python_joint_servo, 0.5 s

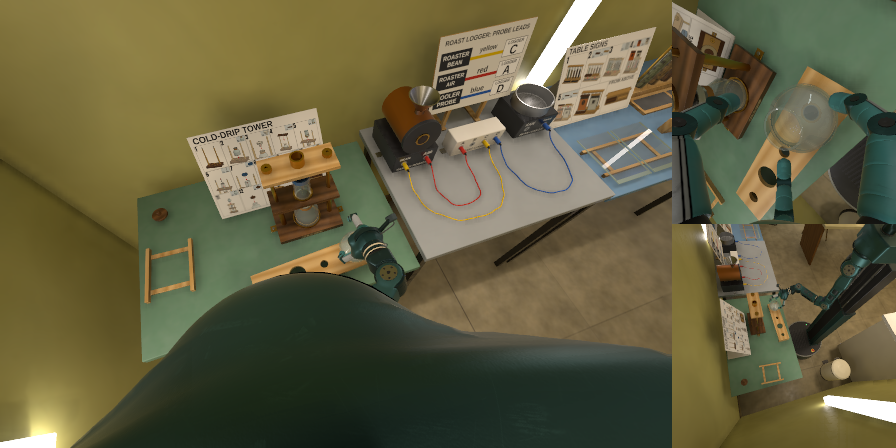R joints 47 -8 96 70 -53 101, 435 -167 877, 54 4 -84, -84 -7 -54, 103, tips 0 -60 153, 52 30 153, -51 29 152. Torso joints 785. Base. Camera 92 -16 1661, 46 -12 -88, -25 -97 0
arm.servo_j([0.816, -0.133, 1.671, 1.216, -0.922, 1.765])
arm.gripper.move(0.103)
arm.move_thumb(0.000, -0.060, 0.153)
arm.move_index(0.052, 0.030, 0.153)
arm.move_middle(-0.051, 0.029, 0.152)
torso.move(0.785)
base.move(0.000, 0.000, 0.000)

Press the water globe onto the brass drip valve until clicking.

arm.servo_j([0.813, -0.087, 1.412, 1.379, -0.860, 1.504])
arm.gripper.move(0.079)
arm.move_thumb(0.000, -0.048, 0.153)
arm.move_index(0.049, 0.028, 0.153)
arm.move_middle(-0.047, 0.028, 0.153)
